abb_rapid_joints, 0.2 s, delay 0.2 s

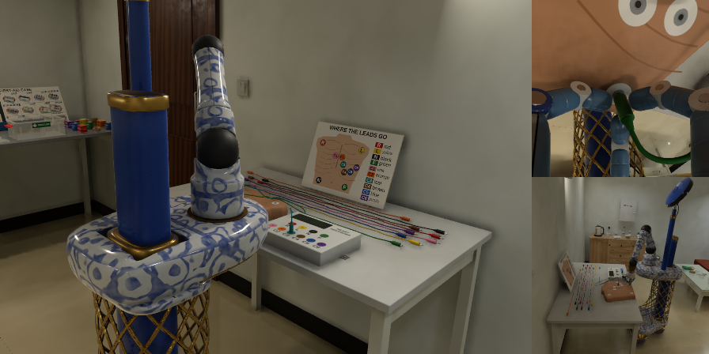R joints -57 39 -5 118 -11 35 153, 306 249 61, 1 -27 -96, -2 -96 27, 19, tips 0 -17 132, 16 8 133, -15 8 133. Torso joints 590. Base. Camera -685 -889 614, 69 67 -28, 70 -72 3
MoveAbsJ [-57.1,39.4,-5.5,118.2,-11.3,35.1,153.2], vmax, fine, tool0;
g_MoveTo 18.8;
Set_thumb [0.0,-17.2,132.5];
Set_index [15.6,8.3,132.7];
Set_middle [-15.2,8.4,132.5];
Set_torso [589.7];
Set_base [0.0,0.0,0.0];

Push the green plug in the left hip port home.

MoveAbsJ [-43.4,33.3,2.3,129.1,-6.3,17.8,141.9], vmax, fine, tool0;
g_MoveTo 19.1;
Set_index [15.8,8.1,132.7];
Set_middle [-15.2,8.8,132.3];
Set_base [0.0,0.1,0.0];
